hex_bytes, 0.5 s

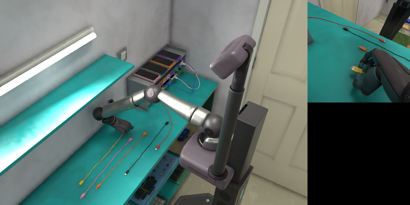R -153 1339 1351, 13 90 42, 95 0 -30, 4, tips 18 33 106, 19 60 108, 7 44 67, -10 40 59, -21 40 54. Base. Camera 2165, 1 64 77, 100 -1 0

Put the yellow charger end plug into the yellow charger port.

8207FD7F680A8017E3FFF80B7FE80C80080080080080E7D37F58167E17F78197E2800800800
